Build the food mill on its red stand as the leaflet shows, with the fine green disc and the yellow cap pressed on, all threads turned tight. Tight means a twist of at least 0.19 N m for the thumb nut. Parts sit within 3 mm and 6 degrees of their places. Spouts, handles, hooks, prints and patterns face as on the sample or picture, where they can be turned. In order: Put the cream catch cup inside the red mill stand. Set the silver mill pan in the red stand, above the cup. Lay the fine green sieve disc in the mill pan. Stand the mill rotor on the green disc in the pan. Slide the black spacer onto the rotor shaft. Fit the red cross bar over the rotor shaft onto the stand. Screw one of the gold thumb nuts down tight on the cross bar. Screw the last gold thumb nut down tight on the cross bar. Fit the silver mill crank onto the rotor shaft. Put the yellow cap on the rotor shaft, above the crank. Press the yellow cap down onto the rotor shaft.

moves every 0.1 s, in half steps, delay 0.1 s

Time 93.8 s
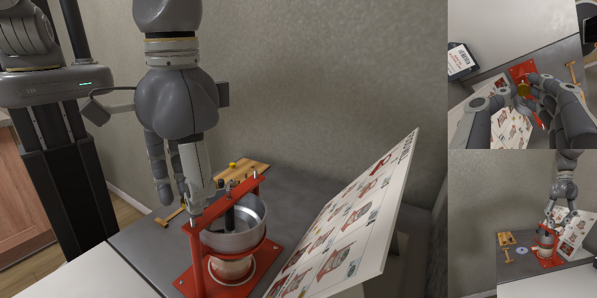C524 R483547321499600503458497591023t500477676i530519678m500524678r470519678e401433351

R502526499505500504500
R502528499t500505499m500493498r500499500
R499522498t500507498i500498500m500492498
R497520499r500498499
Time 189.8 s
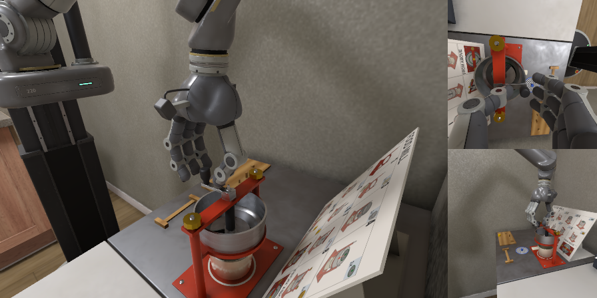C524 R487551346491599504423490563039t500468676i530529678m500531679r470529678e445432413

hold
R500496500t500499500i500501500
R500474500
R501452504
R503452529500496500500
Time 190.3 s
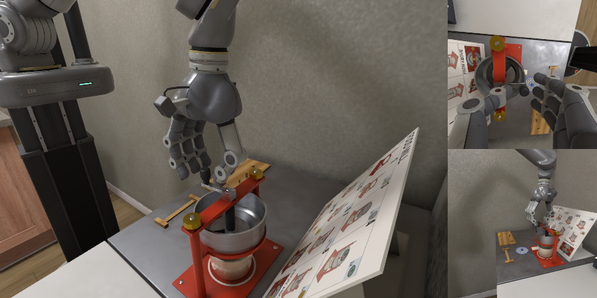C524 R487547346491599504423490563040t500467676i530530678m500531679r470530678e443429414

R507468558500492500500
R514492587500490500500
R516510609500488500500
R518522618499486498500
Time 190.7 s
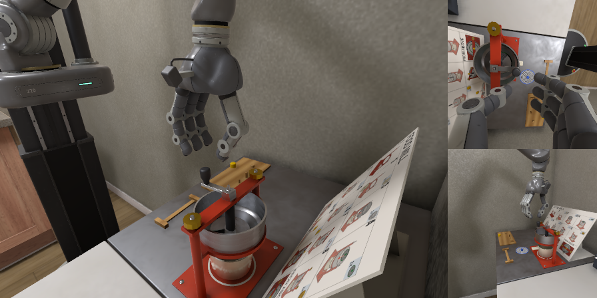C524 R489543361491600503419491558040t500467676i530531678m500531678r470530678e440423426

R516526616501486497500
R517530613502486499500
R516534612502486499500
R516540612499488498500
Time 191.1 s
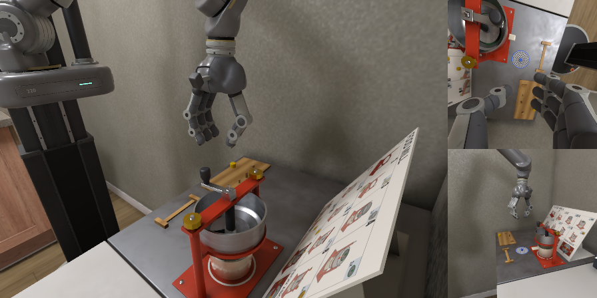C524 R493549387492600502413492549040t500467676i530531678m500531678r470530678e438422439

R516542612499488498500
R515544610502486499500
R514550605502488499500
R515556603501488497500
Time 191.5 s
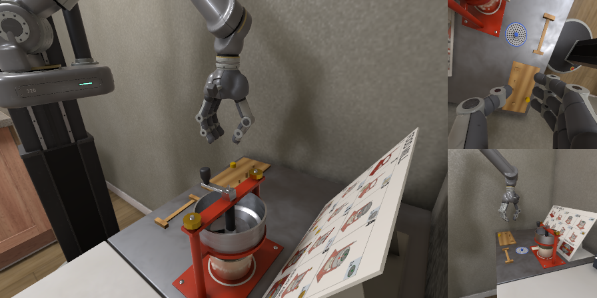C524 R497558411493600501409493540040t500467676i530531678m500531678r470530678e438426451

R514560601501488497500
R514566594501490497500
R512572581501490497500
R509572561501492497500
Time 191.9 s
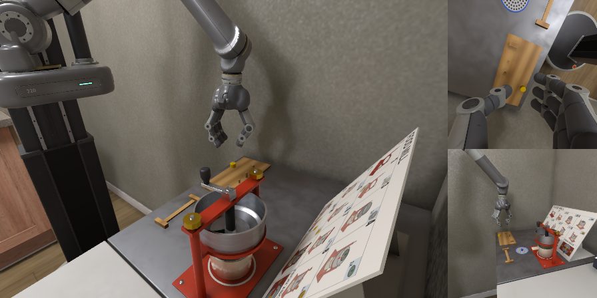C524 R500573433494600501406494532040t500467676i530531678m500531678r470530678e440435462

R506566539501494497500
R504552524
R502538513
R499520506
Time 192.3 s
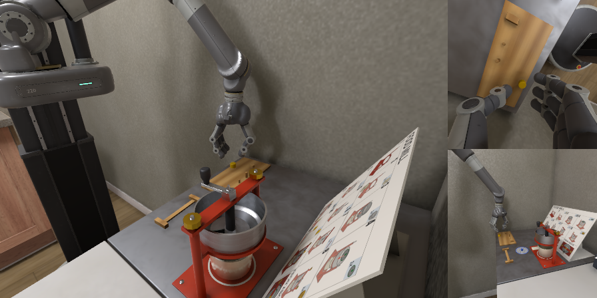C524 R501586441495600501404495529040t500467676i530531678m500531678r470530678e443444465

hold
R500498500
R500498500
hold
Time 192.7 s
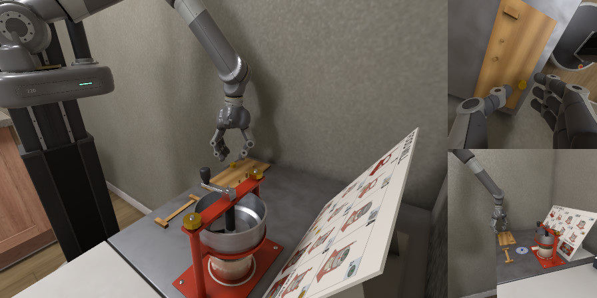C524 R501587441495600501404495529040t500467676i530531678m500531678r470530678e444444465

hold
R502520503503498501500t500504500i500496500m500495500r500497501
R503538508t500503499i500498499m500497499r500499500
R502542506t500504500i500497500m500496500r500498500
R501532502t500504499m500498499r500498499
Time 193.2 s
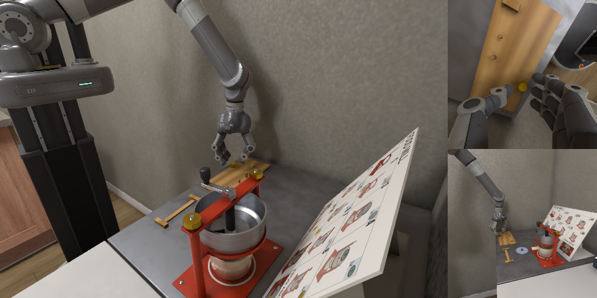C524 R502594443495600502404494528034t500470676i530528678m500528678r470528678e446449464

R499516498t500507498i500496499m500496499r500496499
Rt500502500i500499500m500499500r500499500
Rt500505499i500498500m500497500r500498500
Rt500497501i500500501m500501501r500500501
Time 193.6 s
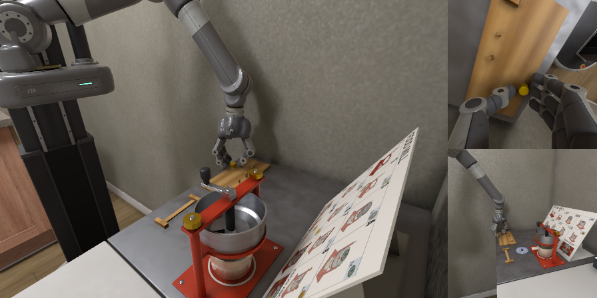C524 R502596442495600502404495528026t500475675i530526678m500525678r470526678e447450464

hold
hold
Rt500503501i500496500m500496500r500496500
Ri500495500m500494500r500495500
Ri500494500r500495500
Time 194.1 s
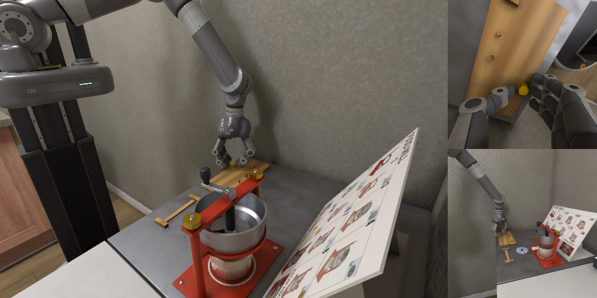C524 R502596442495600502404495528027t500473676i530524678m500524678r470524678e447450464

Rt500505500i500495500m500494500r500495500
Rt500506500i500495500r500495500
Rt500502499i500499499m500499499r500499499
Rt500506498i500498499m500497499r500498499
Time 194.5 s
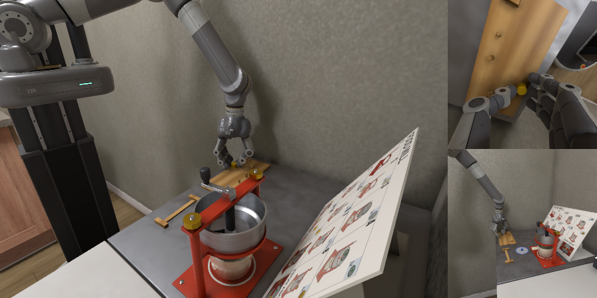C524 R502596442495600502404495528018t500478676i530518678m500519679r470518678e447450464

Rt500509496i500496498m500494497r500497498
Rt500510496m500493498r500496499
Rt500509497i500496499m500491498r500496499
Rm500490497
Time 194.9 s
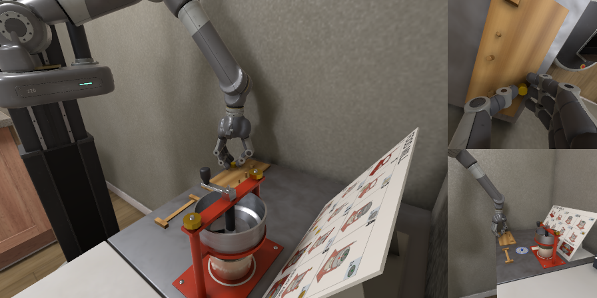C524 R502596442495600502404495528016t500481675i530515676m500520678r470515677e447450464

Ri500498500r500498500
R500498500m500488496
R501482497
R500462493500498500500
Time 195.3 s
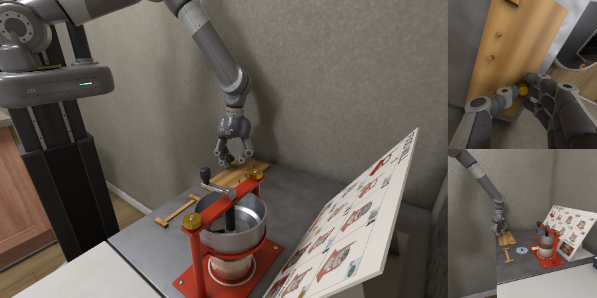C524 R502595442495600502404494528015t500482675i530513676m500521679r470513676e446449464

R500436481500494500500e485450484
R497420466500490500500
R496412447500484500500
R497412433500478500500
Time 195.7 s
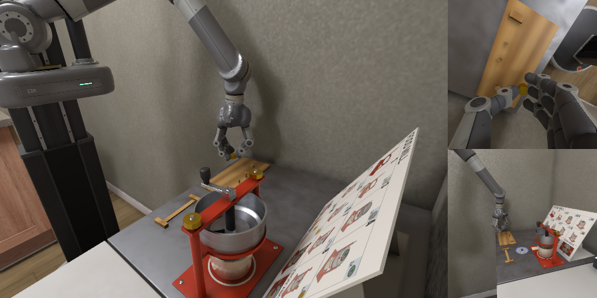C524 R501581437495600502403495522015t500482675i530513676m500521679r470513676e442436459

R498420420501474502500
R496428410499472503500
R496436402498470501500
R496442402500468500500
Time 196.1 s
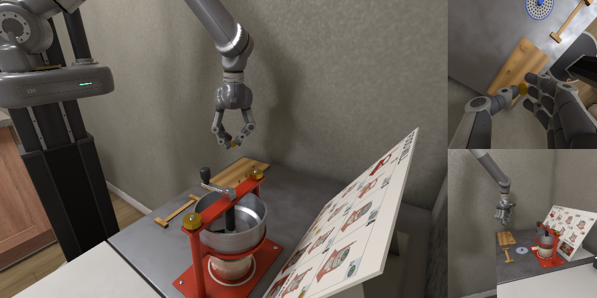C524 R501563419495600501400495502015t500482675i530513676m500521679r470513676e439425447

R496448400501468502500
R496452395500466500500
R495456393500466500500
R495458393498466501500t500507498i500499500m500487496r500499500
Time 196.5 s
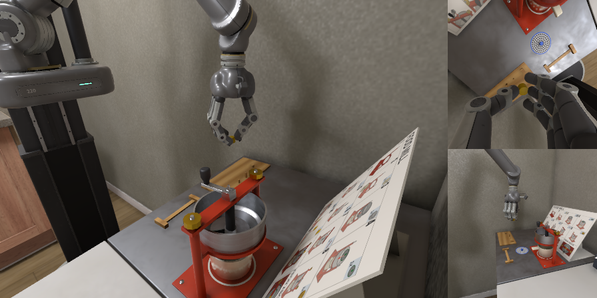C524 R500552396495600500403495477015t500482675i530513676m500521679r470513676e437420433

R496464392498466501500
R496468392500466500500
R497472390500464500500
R496476388500464500500
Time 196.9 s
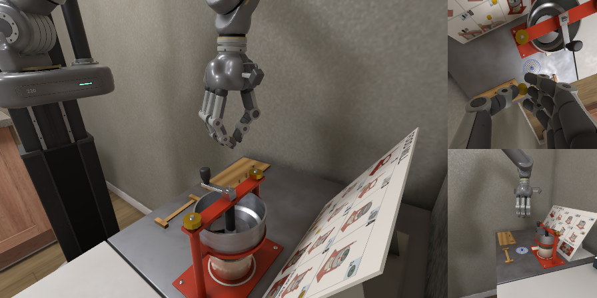C524 R499544372495600498412495452015t500481675i530512676m500520679r470512676e436419419

R495482391500466500500t500506498m500488496
R495490398500468500500t500505499m500489496
R495500412500472500500i500501500r500501500
R496510428499476498500t500505499m500488496
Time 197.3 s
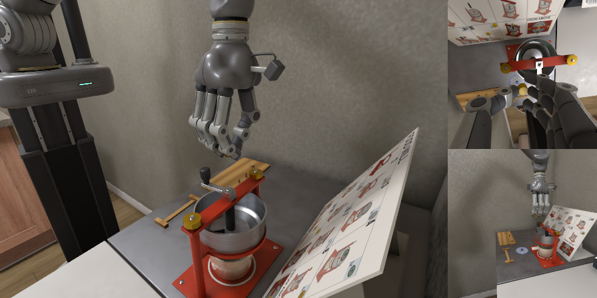C524 R498541349495600497428495431016t500481675i530512676m500520679r470512676e436422405

R499518451499484498500t500504499m500490497
R498518468500490500500i500501501m500491497r500501501
R499512484t500504499
Rt500503499i500501501r500501501
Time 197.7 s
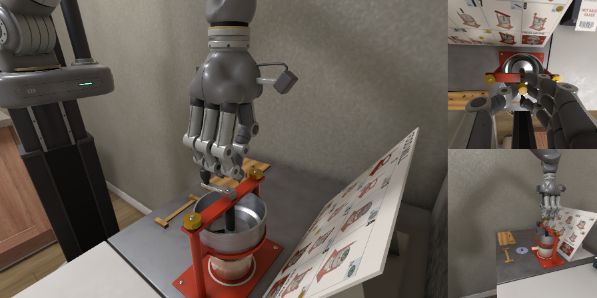C524 R497544339495600497436495423016t500480676i530513677m500519679r470513677e438426399

R501500502499500498500i500501500m500493498r500501500
Rt500502499i500501500m500494498r500502500
Ri500502500
Rt500502499
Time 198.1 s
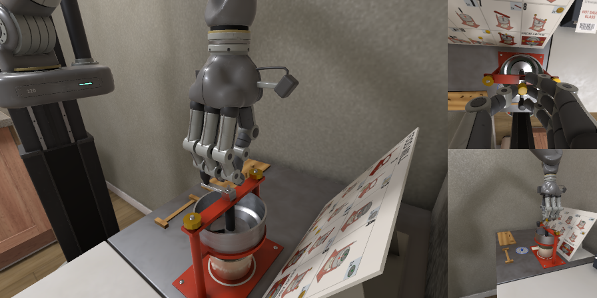C524 R497545339496600497436495423017t500479676i530514677m500519679r470515677e437426399

Rt500504499i500501500m500493498r500499500
Rt500507498i500498500m500492498
Rt500509497i500497499m500491497r500497499
R496508501498500501500
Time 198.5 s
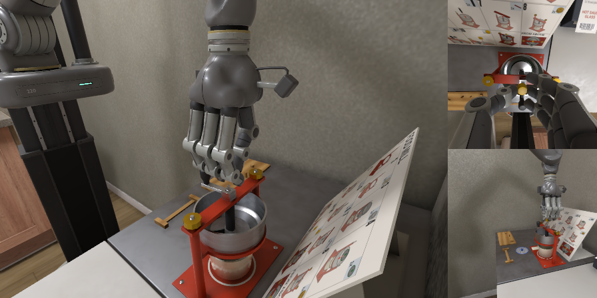C524 R497545339496600497436495423016t500480676i530515677m500519679r470515677e437426399

R493518500t500506498m500491497
R494520499t500504498i500500501m500492497r500500501
R499514498t500503499i500501501m500492498r500501501
R499512498499500498500m500493498
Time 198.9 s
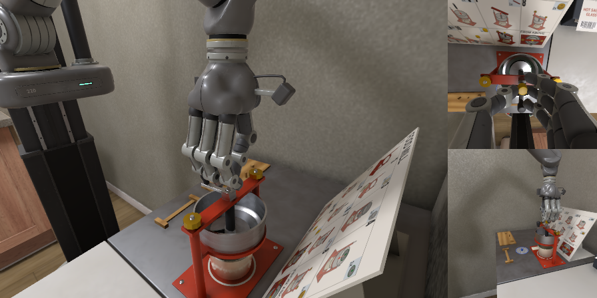C524 R496548339496600496436494423016t500480676i530513677m500520679r470513677e438427399

R500512500t500503499i500501500r500501500
Rt500502499m500494498r500502500
Ri500502500
hold
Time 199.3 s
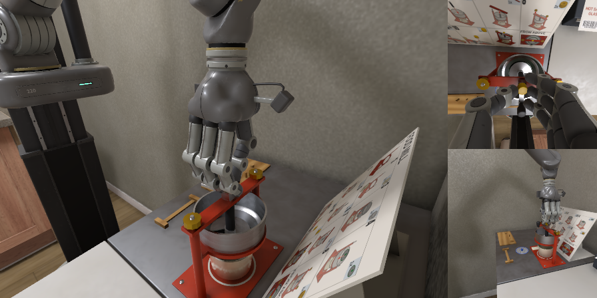C524 R497550339496600496436494423017t500479676i530514677m500520679r470515677e439427399

Rt500504499i500501500m500493498
Rt500507498i500498499m500491497r500498499
Rt500508497i500497499r500497499
Rt500506498m500493498r500498500
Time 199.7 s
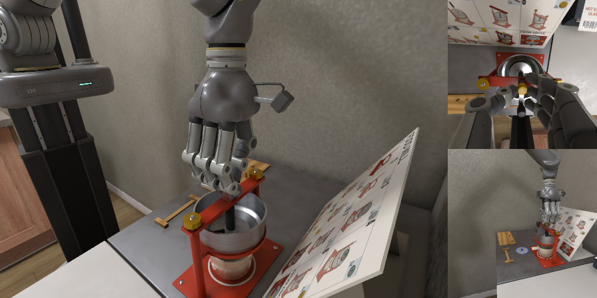C524 R496550339496600496436494423016t500480676i530514677m500519679r470515677e439427399

Rt500501499i500501500m500497499r500501500
Rt500498500i500503501m500501500r500503501
Rt500497501i500505501m500502500r500504501
Rt500496500i500505500m500503499r500505500
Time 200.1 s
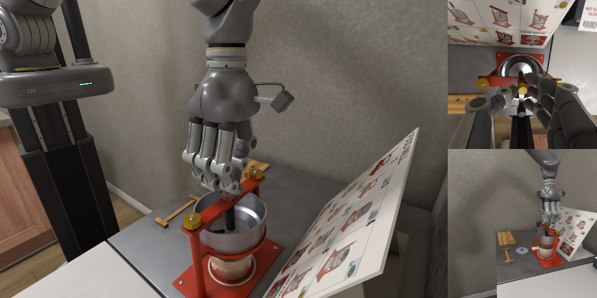C524 R496550339496600496436494423018t500479676i530515677m500521679r470515677e439427399

Rt500496500i500505500m500503499r500505500
Rt500497500i500505500m500503500r500505500
Rt500499500i500504501m500501500
hold
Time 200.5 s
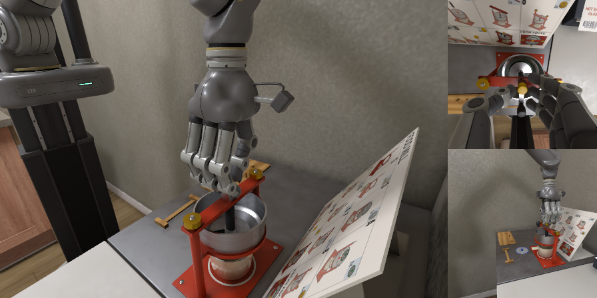C524 R496550339496600496436494423025t500475676i530521677m500524679r470521678e439427399

R499494498502500499500
R501488497502500496500r500501500
R501480497502500496500i500501500
R500478500
